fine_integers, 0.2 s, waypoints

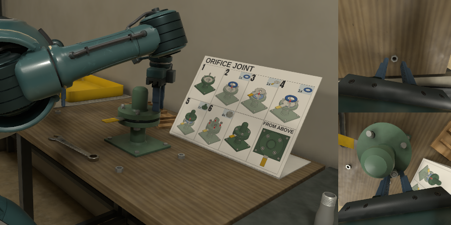R 462 65 129, 1 -1 -100, 64 77 0, 27. L 218 463 38, 1 -8 -100, -100 -9 0, 34. Base. Camera 53 -894 412, 41 87 -28, 91 -40 8
46221,6464,12944,10643,29422,-54,2736,21835,46316,3822,22761,-20805,978,3400,0,0,0

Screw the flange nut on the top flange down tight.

46376,6740,12944,2799,31145,-135,2735,21812,46329,3817,22761,-20804,980,3400,-11,5,0
